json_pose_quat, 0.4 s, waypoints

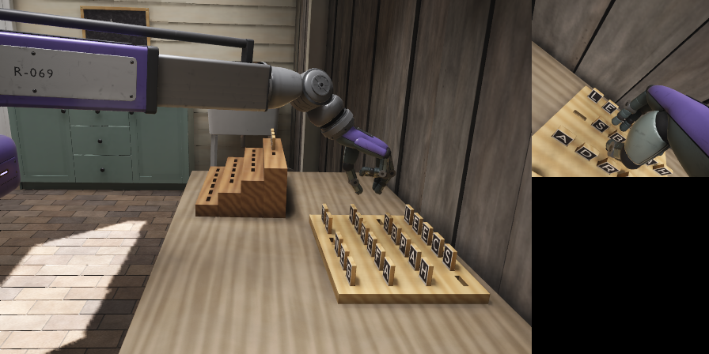R 771 277 117, 10 1 -100, 100 0 10, 21, tips 15 29 122, 24 66 123, 6 66 123, -9 31 78, -18 32 70. Base. Camera 526 -543 382, 5 96 -29, 100 -4 3
{"arm": {"position": [0.771, 0.277, 0.117], "rotation": [0.032, 0.704, 0.708, 0.037], "gripper": 0.021, "thumb": [0.015, 0.029, 0.122], "index": [0.024, 0.066, 0.123], "middle": [0.006, 0.066, 0.123], "ring": [-0.009, 0.031, 0.078], "little": [-0.018, 0.032, 0.070]}, "base": [0.000, 0.000, 0.000]}

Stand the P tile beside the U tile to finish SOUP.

{"arm": {"position": [0.820, 0.189, 0.086], "rotation": [0.036, 0.706, 0.706, 0.037], "thumb": [0.015, 0.030, 0.122], "index": [0.023, 0.066, 0.124], "middle": [0.007, 0.066, 0.123], "ring": [-0.009, 0.031, 0.077], "little": [-0.018, 0.033, 0.071]}}
